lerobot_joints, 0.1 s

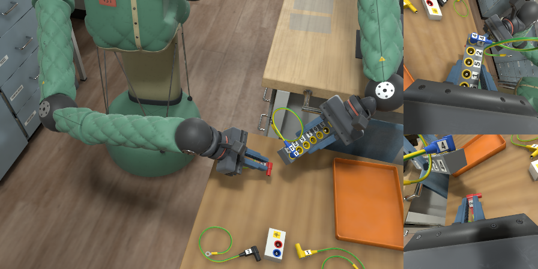R joints 65 -11 -62 75 -101 59 -6, 718 509 79, -9 84 -54, 95 -9 -30, 12. L joints -20 133 -19 95 15 62 -78, 686 610 148, 23 -72 -66, -62 -63 47, 40. Torso joints 471. Camera 1282 417 868, -63 -7 -77, -11 99 0
{"right_j1.pos": 65.2, "right_j2.pos": -10.6, "right_j3.pos": -61.9, "right_j4.pos": 74.6, "right_j5.pos": -101.0, "right_j6.pos": 58.6, "right_j7.pos": -5.9, "right_grip.pos": 11, "left_j1.pos": -19.6, "left_j2.pos": 133.2, "left_j3.pos": -19.1, "left_j4.pos": 94.9, "left_j5.pos": 15.3, "left_j6.pos": 62.5, "left_j7.pos": -78.3, "left_grip.pos": 36, "t1.pos": 471.4}

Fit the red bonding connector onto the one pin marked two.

{"right_j1.pos": 63.9, "right_j2.pos": -9.6, "right_j3.pos": -62.1, "right_j4.pos": 79.3, "right_j5.pos": -106.3, "right_j6.pos": 55.3, "right_j7.pos": 6.9, "right_grip.pos": 0, "left_j1.pos": -19.6, "left_j2.pos": 133.2, "left_j3.pos": -19.1, "left_j4.pos": 94.9, "left_j5.pos": 15.3, "left_j6.pos": 62.6, "left_j7.pos": -78.2, "left_grip.pos": 27, "t1.pos": 471.5}
